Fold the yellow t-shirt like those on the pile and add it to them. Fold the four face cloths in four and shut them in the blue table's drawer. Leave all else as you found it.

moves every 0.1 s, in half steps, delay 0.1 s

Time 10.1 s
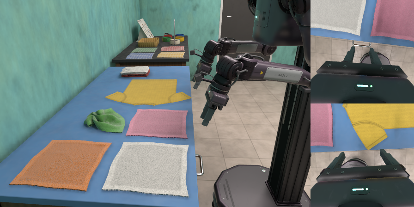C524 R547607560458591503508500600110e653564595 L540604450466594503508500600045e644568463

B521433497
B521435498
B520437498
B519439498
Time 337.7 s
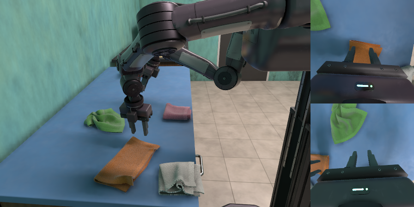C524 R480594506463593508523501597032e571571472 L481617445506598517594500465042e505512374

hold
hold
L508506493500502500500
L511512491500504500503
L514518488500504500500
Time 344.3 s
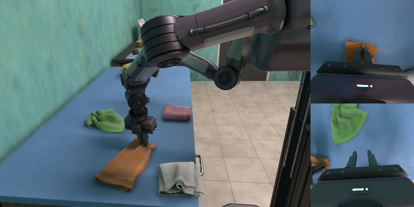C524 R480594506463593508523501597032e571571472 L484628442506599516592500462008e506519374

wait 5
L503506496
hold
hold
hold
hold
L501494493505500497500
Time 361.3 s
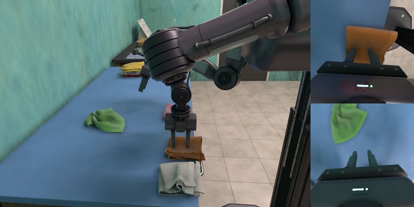C524 R480594506463593508523501597032e571571472 L519626435500600500599500489040e508525369

hold
L503492496
L503482496
L501476497500498500500
L499470498501494502500
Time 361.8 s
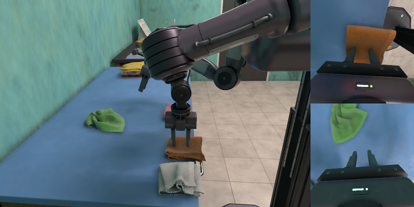C524 R480594506463593508523501597032e571571472 L519623434500600500599500489040e507523368

L495468498504486503500
L489466497505476504500
L484466495505470504500
L482466496506470503500
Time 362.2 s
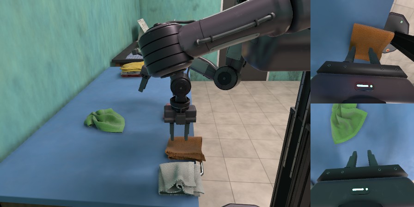C524 R480594506463593508523501597032e571571472 L517616434497600503600503506040e506521364

L477468495506468503500
L471470493506466506497
L464474493506466506500
L461478492506464506500e498488480
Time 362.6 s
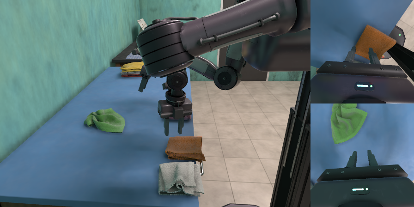C524 R480594506463593508523501597032e571571472 L510610433492600506595505531037e506519359

L457482492508464507500e500490479
L456486490508464507500e501492481
L456490490507462505500e502498483
L454492491507462505497
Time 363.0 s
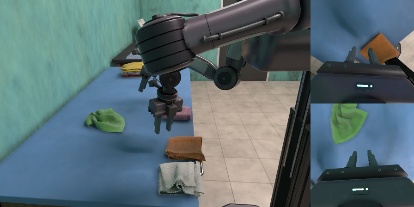C524 R480594506463593508523501597032e571571472 L500606431486599509582507557037e506517355

L454496491506462506500
L452498492507464508500
L455502493508464507500
L454504491507464505500
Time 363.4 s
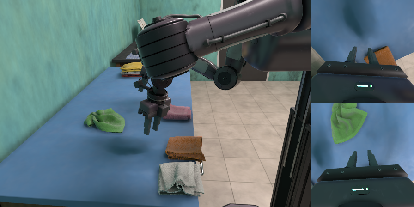C524 R480594506463593508523500597032e571571472 L489606430479597509562507578034e507519352

L457504492506466506500
L458504494506466506500
L461506496507468505500
L463508495506468506500
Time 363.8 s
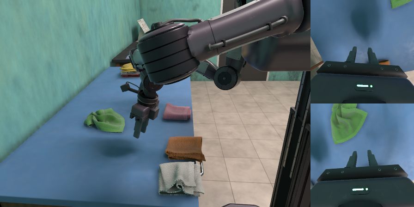C524 R480594506463593508523500597032e571571472 L480608428473596507540504592034e507521353

L465510494506470506500e500504512
L469510497506472506500
L470508496505474504500
L475508496505478504500
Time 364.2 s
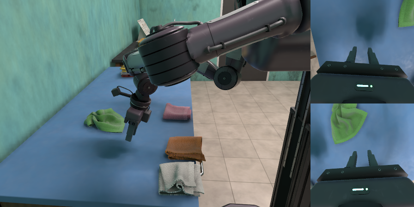C524 R480594506463593508523500597032e571571472 L472610427468595504519502598034e507522355

L477508499505480504500
L479506500504482503500
L490502499
L499500498501498502500
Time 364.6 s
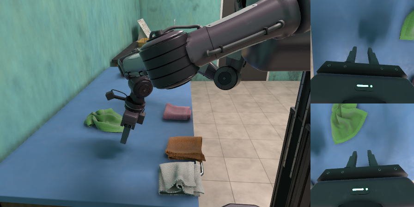C524 R480594506463593508523500597032e571571472 L467612428466594502507500600034e508524356

hold
hold
B501497500
B505488500
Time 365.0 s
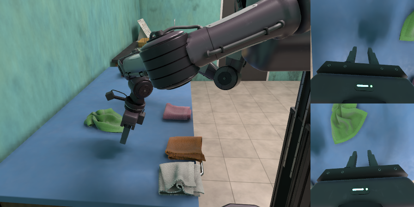C524 R480594506463593508523500597032e571571472 L467612428466594503507499600034e508524357

B510475500
B514462500
B517453499
B520447499
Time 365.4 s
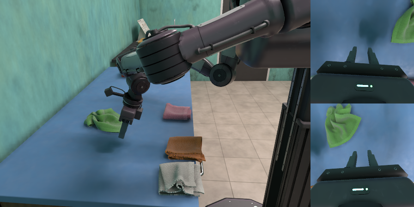C524 R476594522463593509523500597032e567571488 L463612443466594503507499600034e504524373

B521445499
B520447500
B517452500
B514461500
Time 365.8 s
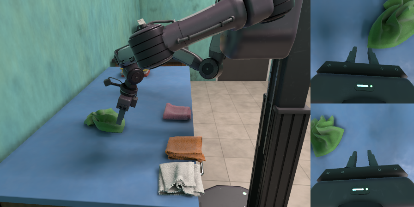C524 R470594547463593508523501597032e561571512 L457612468466594502507500600034e498524396

B511471499
B507484499
hold
hold
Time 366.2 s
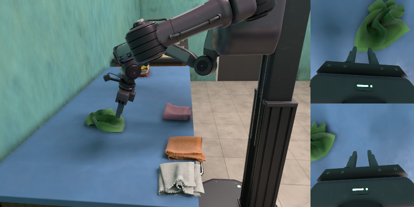C524 R468594555463593508523501597032e559571520 L455612477466594502507500600034e495524405

hold
hold
hold
hold
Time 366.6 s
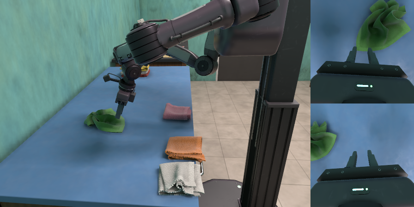C524 R468594554463593509523500597032e559571520 L455612476466594503507500600034e495524405

hold
hold
hold
hold
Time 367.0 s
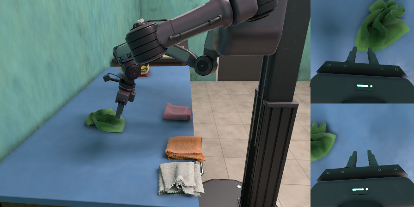C524 R468594555463593508523500597032e559571520 L455612476466594503507500600034e495524405

R499498498
R487496489499494503500
R466490471499486507500
R444486449499476510500
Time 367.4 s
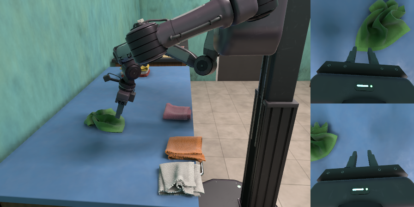C524 R464593552461592506518501598032e558571522 L455612476466594503507500600034e495524405

R426482429498466513500
R415484410499458514500
R417488397499452514500
R427496390499448514500e456478552
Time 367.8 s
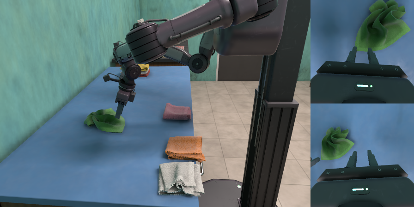C524 R447591533453588492488502599032e550568529 L455612476466594503507500600034e495524405

R441508391500446512500e454472560
R459524406503448505500e453466559
R474538425503452501500e453462556
R489550451503460498500e459462553
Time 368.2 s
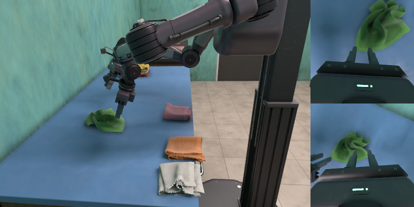C524 R436596512455586475451500587032e540562541 L455612476466594503507500600034e495524405

R499556478504466495500e464462550
R507556501505472493500e467462544
R511552519505478493500e473464538
R511544528505484493500e478468531
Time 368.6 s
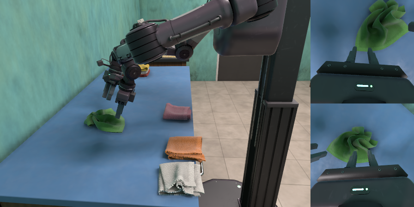C524 R436609511466589470434500575032e534554551 L455612476466594503507500600034e495524405

R510532526504490495500e484474520
R508518518503496496500e489482513
R506508510
hold
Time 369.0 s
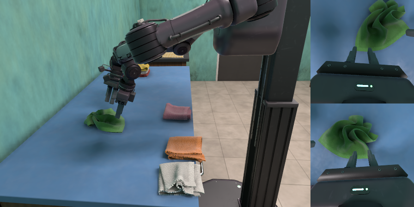C524 R437614516470591471430500572032e532551555 L455612476466594503507500600034e495524405

hold
hold
R503508496 L500512500
R505520497 L497524499499500503500
R505528497502498499500 L497534499500500504500
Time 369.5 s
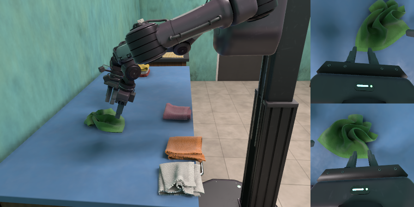C524 R438615516470591471430500572032e533551554 L455614477466594503507500600034e496525406

R504528495 L496536500500500504500
R504526495 L497534499
R508524498502500499500 L497528499502500503500
R504512500 L499516498
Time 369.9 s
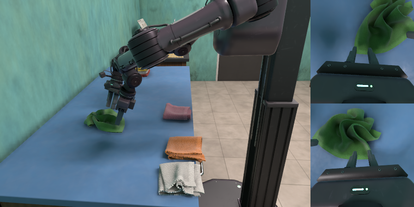C524 R438622515471591471430500571032e533552553 L454622477463593502507500600034e497529407

hold
L502498499
hold
hold
hold
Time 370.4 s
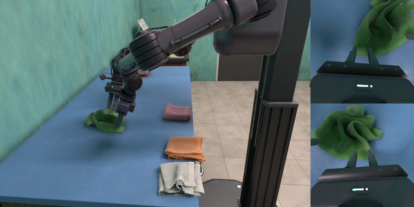C524 R438623515471591471430500571032e532552553 L453623477463593503507500600034e497529407

R503504498 L502502499
R503514498 L502512499
R503522498 L502520499
R502524499 L501522497
R502518499 L502518499
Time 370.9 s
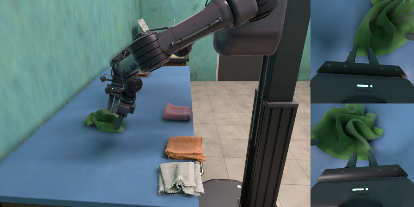C524 R438627515471591471430500571032e532552552 L453627477463593503507500600034e498531408

L503510498
L503506498500500500497
hold
L503504498
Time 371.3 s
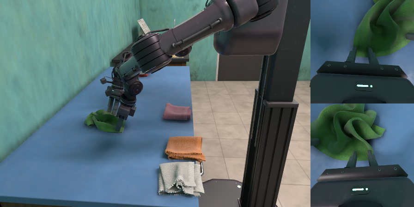C524 R438628515471591471430500571032e532552551 L453628477462593503507500600034e498531408

R503504498 L503504498499500498496
hold
L502504499500500500503
hold
